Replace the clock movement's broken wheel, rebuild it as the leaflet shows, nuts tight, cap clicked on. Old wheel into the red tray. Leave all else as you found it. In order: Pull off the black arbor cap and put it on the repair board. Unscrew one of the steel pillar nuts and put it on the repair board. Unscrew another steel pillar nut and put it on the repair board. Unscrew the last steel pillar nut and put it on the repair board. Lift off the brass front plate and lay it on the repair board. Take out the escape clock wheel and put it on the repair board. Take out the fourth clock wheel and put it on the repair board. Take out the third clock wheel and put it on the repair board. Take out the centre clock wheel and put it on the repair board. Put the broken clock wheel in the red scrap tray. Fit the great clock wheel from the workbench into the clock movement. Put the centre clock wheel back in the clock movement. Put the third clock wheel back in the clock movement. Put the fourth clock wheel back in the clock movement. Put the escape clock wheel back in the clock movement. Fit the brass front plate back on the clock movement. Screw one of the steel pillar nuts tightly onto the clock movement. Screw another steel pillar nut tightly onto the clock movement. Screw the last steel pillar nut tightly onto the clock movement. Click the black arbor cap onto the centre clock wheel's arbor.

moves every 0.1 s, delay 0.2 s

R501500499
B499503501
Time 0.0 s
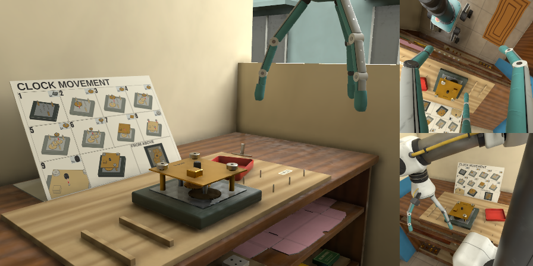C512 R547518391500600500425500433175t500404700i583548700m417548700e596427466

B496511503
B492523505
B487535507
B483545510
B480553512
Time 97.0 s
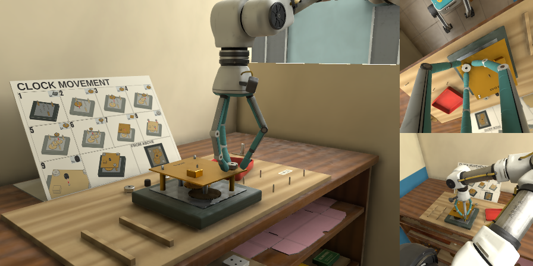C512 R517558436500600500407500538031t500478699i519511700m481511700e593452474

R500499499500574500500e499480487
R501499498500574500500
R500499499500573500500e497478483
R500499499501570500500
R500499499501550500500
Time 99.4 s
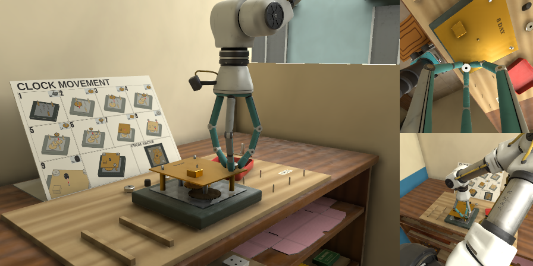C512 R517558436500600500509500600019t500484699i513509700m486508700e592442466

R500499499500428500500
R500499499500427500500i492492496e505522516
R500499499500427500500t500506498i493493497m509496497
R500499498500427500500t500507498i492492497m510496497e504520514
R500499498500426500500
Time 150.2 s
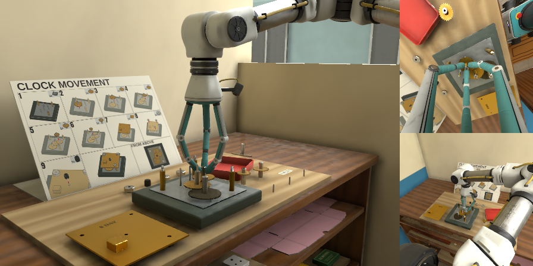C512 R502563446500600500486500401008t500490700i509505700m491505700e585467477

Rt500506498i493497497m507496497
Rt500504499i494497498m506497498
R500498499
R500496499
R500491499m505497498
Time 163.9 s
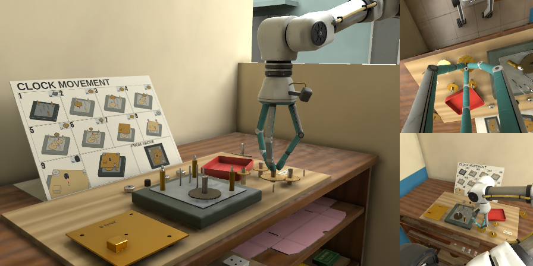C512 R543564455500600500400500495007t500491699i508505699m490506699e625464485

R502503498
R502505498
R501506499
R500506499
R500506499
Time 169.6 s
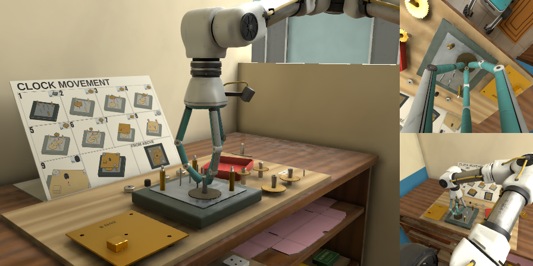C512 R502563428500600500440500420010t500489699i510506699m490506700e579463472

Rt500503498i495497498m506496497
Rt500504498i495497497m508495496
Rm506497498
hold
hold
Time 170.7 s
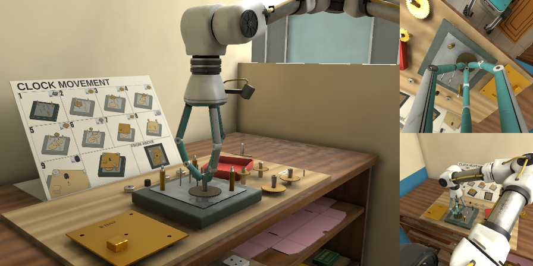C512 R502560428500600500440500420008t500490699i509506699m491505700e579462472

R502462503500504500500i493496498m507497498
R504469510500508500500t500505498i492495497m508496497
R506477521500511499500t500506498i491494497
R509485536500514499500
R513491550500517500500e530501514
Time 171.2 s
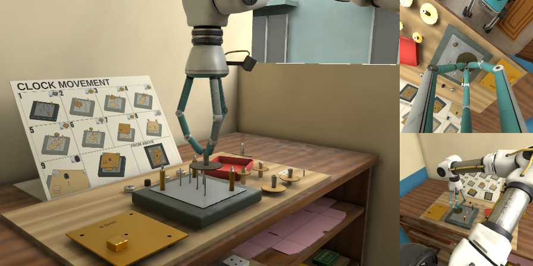C512 R503546431500600500435500424007t500491699i510505699m492505700e584456472

R517496561501521500500e535503516
R519498568501523500500e536505516
R519499571501524500500e536508516
R519499573500525500500e534508514
R519499570501524500500
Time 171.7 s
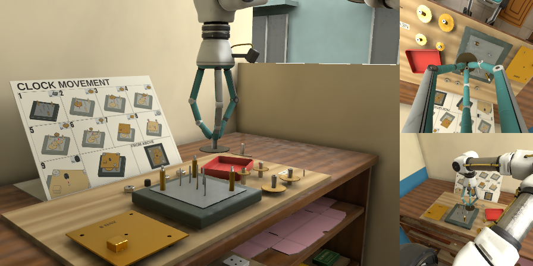C512 R509544456500600500416500445007t500491699i510505699m492505700e598457478

R518499564501522500500
R515501555501519499500
R513503547501516500500
R511507539501514500500e510508505
R509512533501513500500
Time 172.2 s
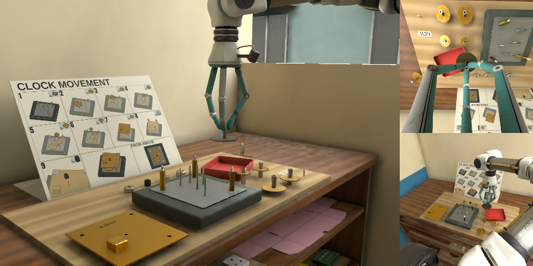C512 R516545482500600500404500473007t500491699i510505699m492505700e607461482

R507518526501512500500
R505524520501511500500
R504530513501511500500
R503533507500510500500e498514505
R502530503500508500500
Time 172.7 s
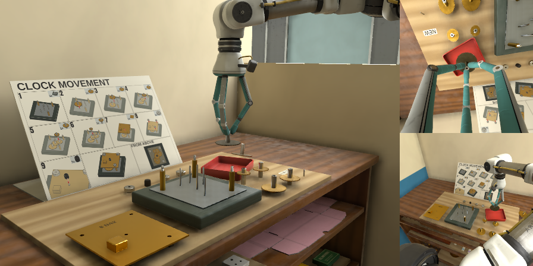C512 R519553493500600500401500489007t500491699i510505699m492505700e609465484

R501524500
R500515498
R500508498
hold
hold
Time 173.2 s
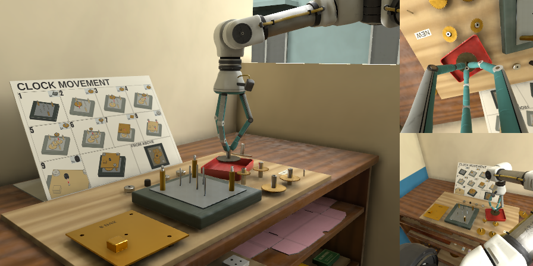C512 R519563494500600500400500496007t500491699i510505699m492505700e609468485

hold
R500505499
R500510499i490494496
R500515499
R500515499
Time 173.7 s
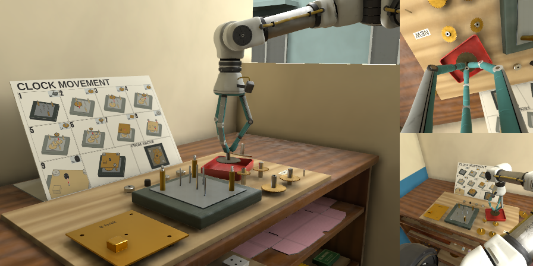C512 R519564494500600500400500496007t500491699i509505699m492505700e608469485

R500513498
R500509498m507497498
R500505498
hold
hold
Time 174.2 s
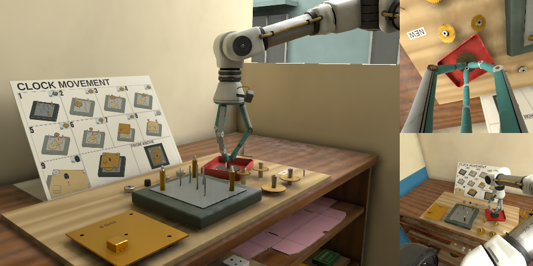C512 R519569494500600500400500496007t500491699i509505699m491505700e608472486

R500500499500499500500t500504499i493495497m505497498
R500500499500498500500t500501499i498498499m502499499
R500500499500497500500t500499500i501500500m499500500
R501500499500497500500t500499500i501501500m499501500
R501499499t500498500i501501500m498501500
R500497499t500498500i502501500m498502500
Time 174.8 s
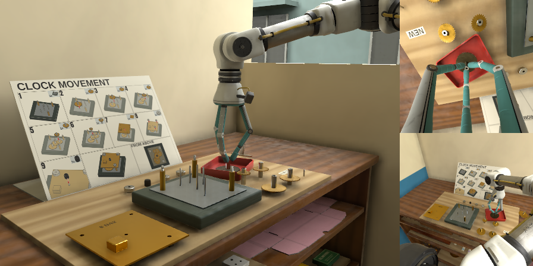C512 R519570494500600500400500494010t500489699i511506699m491505700e608472486

R500491498t500494500i505503500m494504500e500496498
R500485499t500493500i506504500m494504500e501493498
R501479501500499501500i504503500e505491498
R502476505499498501500
R506477514498498502500
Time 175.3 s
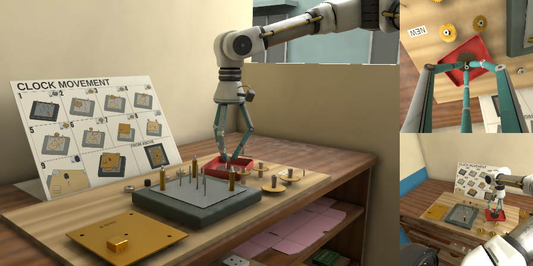C512 R519567494500600500400500493024t500482699i516509699m484509700e608470486

R509481524498498502500
R514488538497497503500
R518493549496496503500e513511505
R521497559496495504500e513514505
R523498566496495505500
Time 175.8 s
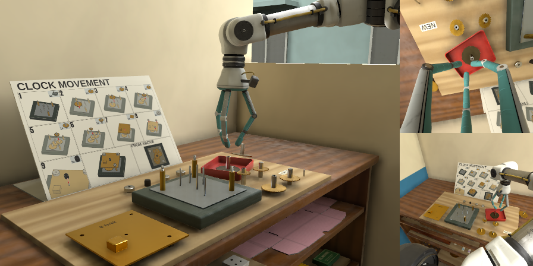C512 R522560503497600497401496489026t500481699i517510699m483510700e614471487

R524499568496495505500
R524499569496495505500e495520504
R523500565496495505500e485519503
R521501559497496505500e478518502
R517504549497496504500e473519499
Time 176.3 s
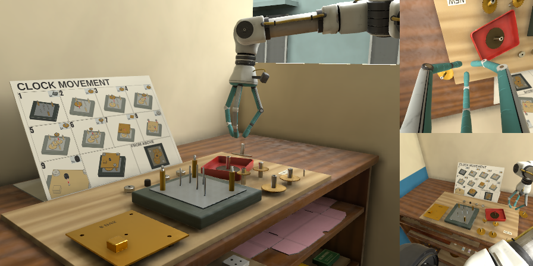C512 R530559530491599489402489483026t500481699i517510699m483510700e615477488

R514508540498497503500e470520498
R509513527499498502500e472519498
R505517517500498501500
R502516507500499501500
R500514500
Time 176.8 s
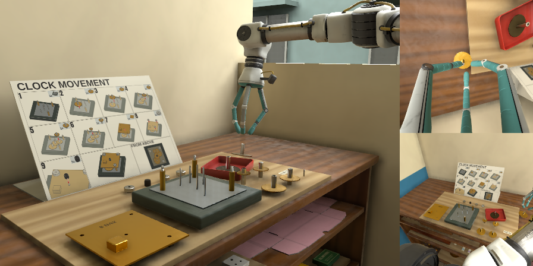C512 R536563548486598484404483479026t500481699i517510699m483510700e606484488

R500509498
hold
hold
hold
hold
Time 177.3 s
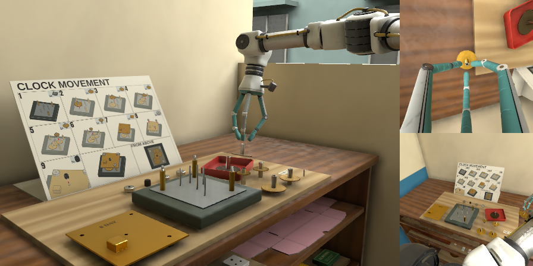C512 R536567549486598484404482478026t500481699i517510699m483510700e604486488

hold
hold
R501498497
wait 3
R499502495501500500500
R498506493501500499500
R498511493
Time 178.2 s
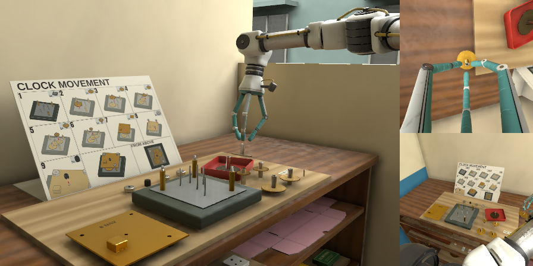C512 R536567549486598484404482478026t500481699i517510699m483510700e605486488

R497513494501500499500
R498513495501500499500
R499509496
R500505497
hold
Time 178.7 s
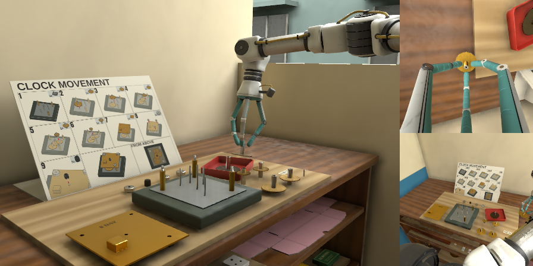C512 R535572548487598485404484478026t500481699i517510699m483510700e605488489

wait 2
Rt500501501i498498500m503498500
Rt500504501i496497500m505497500
hold
Rt500506500i496498500m505497500
Rt500506500i496498500m505497500
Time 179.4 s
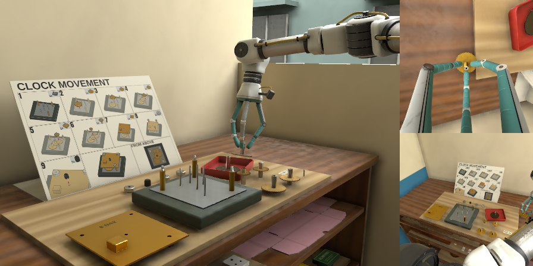C512 R535573548487598485404484478020t500483700i514508699m487508700e605488489

Rt500506500i496498500m505497500
Rt500506500i496498500m505497500
Rt500501499i495498500m501499499
Rt500505498i495497498m506496497
Rt500509497i491494496m511493495
Rt500508497i493496496m509494496
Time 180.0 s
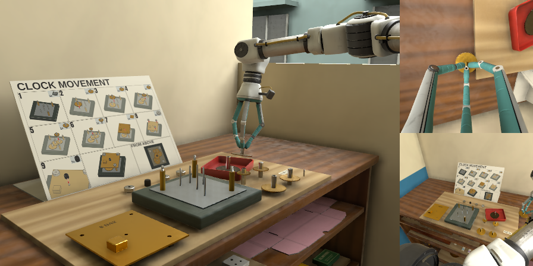C512 R535573548487598485404484478008t500489700i509505700m491505700e605488489

Rt500506498i495497497m507495497
hold
Ri495496498
R500496498
R500490498
R500482498
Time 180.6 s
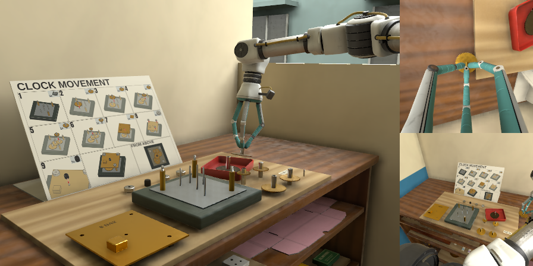C512 R535573548487598485404484478008t500490700i509506699m492505700e605488489

R501469497501499500500e496488499
R501459497501497500500t500506498i493496498m508494497e496484497
R501453496502496500500t500507498i492495497e496479497
R500453495502495500500m509493496
R499458491502495499500t500508497i492495496
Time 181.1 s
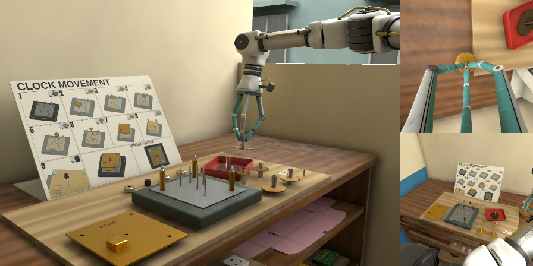C512 R535564548487598486404484477008t500490700i509506699m492505700e606482488

R497464486502495499500
R495470479502495499500i492495497
R493475473501494500500
R492480466501494500500
R490486460501494500500e514490500
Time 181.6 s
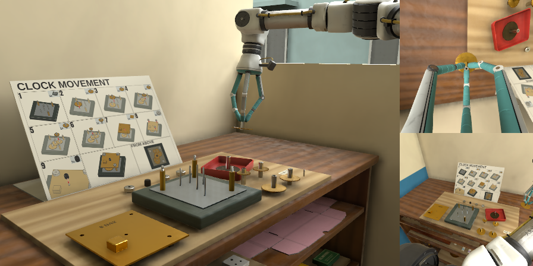C512 R534549544489599488406486469007t500490699i509506699m492505700e610475487

R487491451502493499500e515490499
R484495442503492499500e515489498
R482498433503490499500e512490498
R480499427503489499500e507491498
R479498424502489499500e504492497
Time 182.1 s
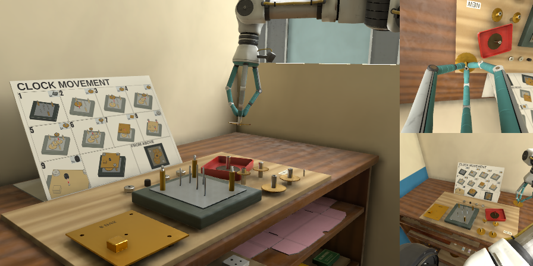C512 R529544526491599490409488460007t500490699i509506699m492505700e617470487

R479498422502489499500e497492497
R478499422502489499500e492491496
R478499422502489499500e487490495
R479499422502489499500e480489494
R479499422502489499500e476487492
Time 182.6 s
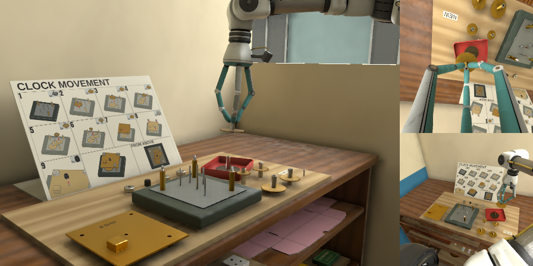C512 R521544496494600493416491446007t500490699i509506699m492505700e616465485

R479499422502488499500e470486490
R479499422502488498500
R478499422502488498500
R479499423502489498500e460488484
R480500425502489499500e460488482
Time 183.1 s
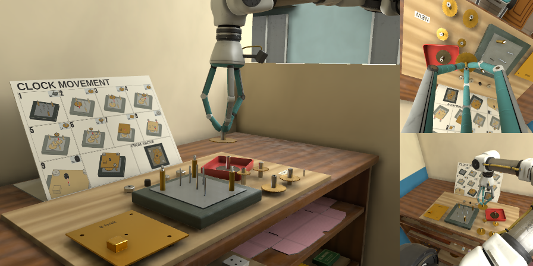C512 R512544465497600496426495433007t500490699i509506699m492505700e603459480

R481500429502490499500e458488479
R483501436502491499500
R486504446501492499500
R490510461501494499500
R493514474
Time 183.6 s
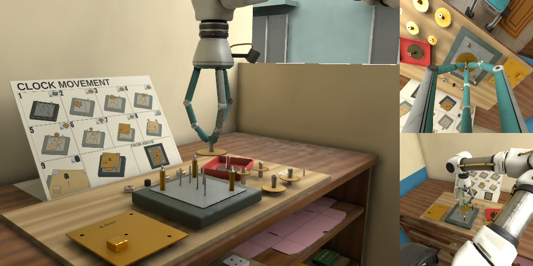C512 R505545436499600500437499423007t500490699i509506699m492505700e586454472

R497516486500498500500
R499515494
R500510498
hold
hold
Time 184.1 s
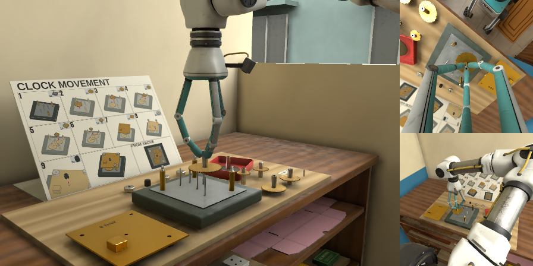C512 R502550428500600500440500420007t500490699i509506699m492505700e581457471

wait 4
R499500499
Rt500507498i492494496
hold
hold
hold
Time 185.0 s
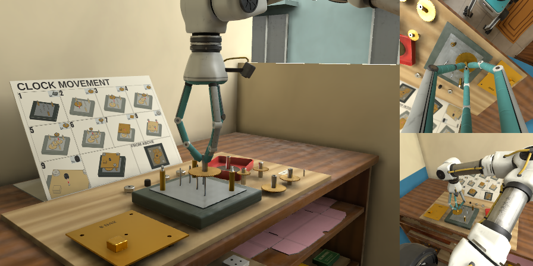C512 R502551428500600500440500420007t500490700i509505699m492505700e581457471

R501500499
R501502500
R501504500
R501505500e500500500
R500506499e499501500
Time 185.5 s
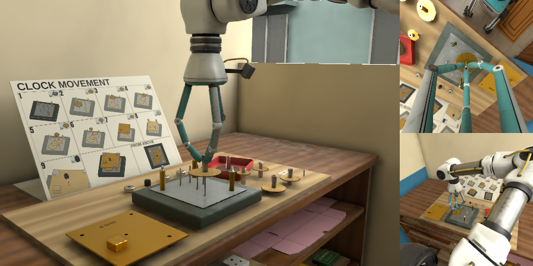C512 R502552428500600500440500420007t500490700i509505699m492505700e581458471

R500506498
R501507498
R501507498
R501506498
R501506498
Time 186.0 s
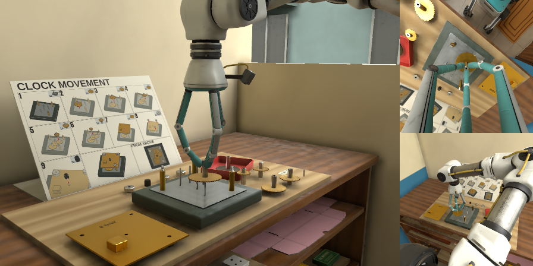C512 R502555428500600500440500420007t500490700i509505699m492505700e580458471

R500506498i492495497m509492496
R500506498
R500506498
R500506499
R501507499
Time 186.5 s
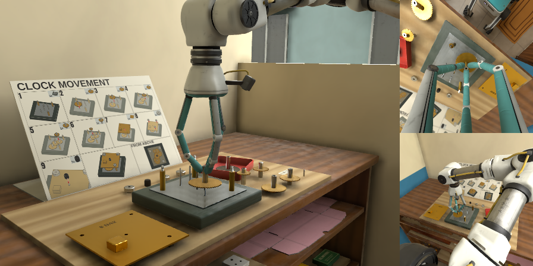C512 R502558428500600500440500420007t500490700i509505699m492505700e580460471

R500507499
R500507499
R500506499
R500506499
R501506499
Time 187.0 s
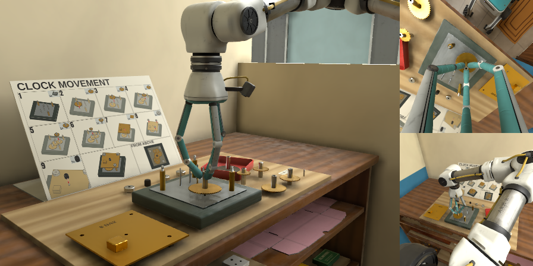C512 R502561428500600500440500420007t500490700i509505699m492505700e579461472

R501505499
hold
hold
hold
R500500499500501500500t500506498i495496498m507494497
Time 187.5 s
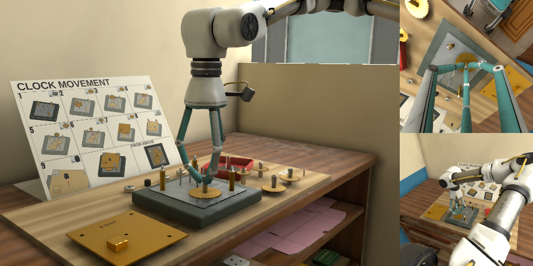C512 R502563428500600500440500420007t500490700i509505699m492505700e579462472

R500500499500502500500t500502499i498498499m502498499
R500499499500503500500t500499500i501500500m499500500
R500499498500504500500t500498500i501501500m499501500
R500498498t500498500i502501500m498501500
R500497498t500498500i502501500m498501500
R500492499t500494500i505503500m495503500
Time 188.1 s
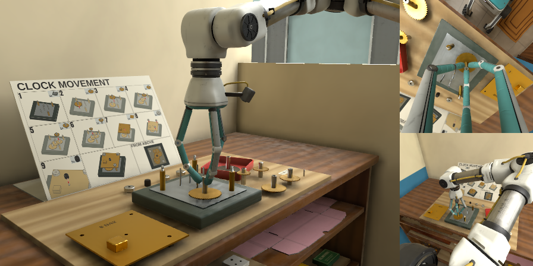C512 R502563428500600500437500422011t500488700i511506699m490506700e579462472

R500486499t500494500m495503500e503492498
R501477499501503500500
R502471499501507500500
R506470502500510500500
R512474506500511500500
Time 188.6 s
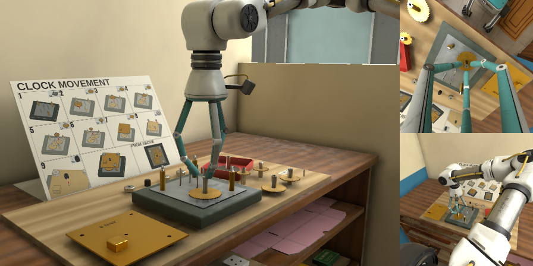C512 R503557428499600500435500424024t500482700i516509699m485509700e580458471

R522482513500513500500
R532488520500515499500e536491512
R544494527500519499500e548493516
R552497532500522499500e558495518
R555498533500523500500e562500518
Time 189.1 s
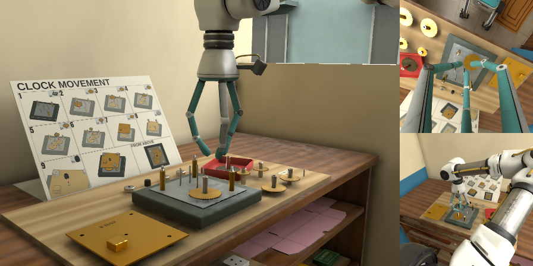C512 R512549435500600500421500438024t500482700i516509699m484509700e592454474

R553499532500522500500e559503515
R546501528500520499500
R540503524500518499500
R533507520500515499500
R529511517501513499500
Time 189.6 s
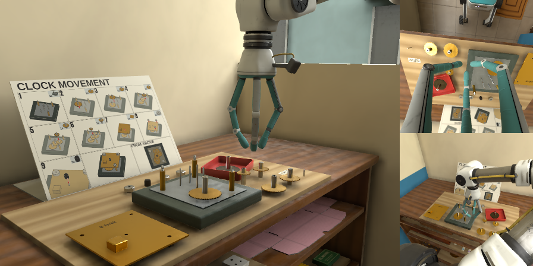C512 R532549448499600500407499464024t500482700i516509699m484509700e615454480

R523517514501512500500
R518522511501512500500e519513506
R513528507500512500500e511514506
R509532504500513499500e503514506
R505534501500512500500e499515506
